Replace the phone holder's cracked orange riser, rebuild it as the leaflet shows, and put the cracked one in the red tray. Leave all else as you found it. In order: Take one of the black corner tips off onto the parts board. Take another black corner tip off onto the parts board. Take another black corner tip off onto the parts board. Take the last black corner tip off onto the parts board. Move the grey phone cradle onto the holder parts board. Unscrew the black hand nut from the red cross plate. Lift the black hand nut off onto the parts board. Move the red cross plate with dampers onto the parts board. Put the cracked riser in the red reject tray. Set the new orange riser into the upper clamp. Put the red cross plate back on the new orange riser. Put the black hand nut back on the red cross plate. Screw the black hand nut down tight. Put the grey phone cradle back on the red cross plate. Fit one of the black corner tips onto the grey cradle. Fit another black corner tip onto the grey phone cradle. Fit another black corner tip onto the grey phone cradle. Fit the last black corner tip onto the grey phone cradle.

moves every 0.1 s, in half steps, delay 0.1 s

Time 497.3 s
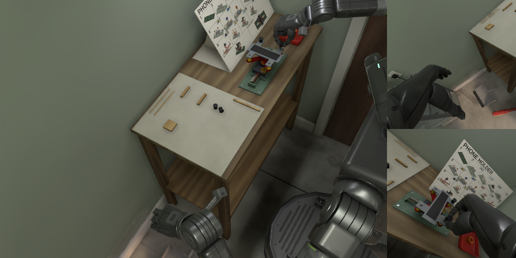C556 R560739501495600503416494554002t515534624i516556625m507545563r490543556l478542551e662695486 L467733325500600500583500444096t515512623i521394624m504394625r487393622l472396602e518735261

hold
hold
hold
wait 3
R496498499
hold
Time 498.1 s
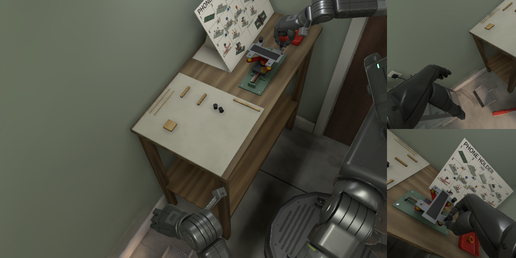C556 R560740501495600504416494554002t515534624i516556625m507545563r490543556l478542551e662696486 L467733325500600500583500444096t515512623i521394624m504394625r487393622l472396602e518734261

R498500500
hold
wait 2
R499506504
R499514506
R499516506498500498500
